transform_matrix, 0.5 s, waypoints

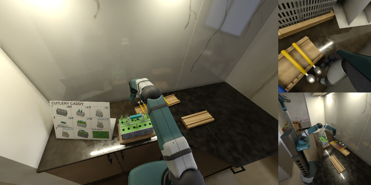R 702 111 62, 29 -54 -79, -25 75 -61, 28, tips 15 25 124, 23 68 125, 7 68 125. Base. Camera 22 165 820, 72 -7 -69, -10 -100 0
matrix: -0.923 -0.251 0.291 0.702 -0.375 0.751 -0.543 0.111 -0.082 -0.610 -0.788 0.062; gripper: 0.028; thumb: 0.015 0.025 0.124; index: 0.023 0.068 0.125; middle: 0.007 0.068 0.125
base: 0.000 0.000 0.000

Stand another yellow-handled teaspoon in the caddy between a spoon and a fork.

matrix: -0.931 -0.233 0.282 0.703 -0.355 0.757 -0.548 0.105 -0.086 -0.610 -0.788 0.028
